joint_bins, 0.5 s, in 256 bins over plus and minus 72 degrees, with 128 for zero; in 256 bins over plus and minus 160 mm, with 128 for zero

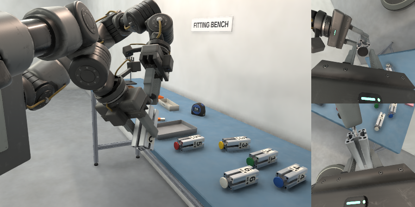R joints 112 -8 -80 94 -69 -6 -68, 467 201 194, 33 52 -79, 95 -17 28, 40. L joints -28 123 50 114 -44 47 167, 456 263 268, 11 -63 -77, 6 78 -62, 38. Torso joints 584. Camera 692 -336 419, -34 91 -26, 94 35 2

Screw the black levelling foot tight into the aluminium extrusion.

128 128 128 128 128 128 128 69 128 128 128 128 128 128 128 63 128
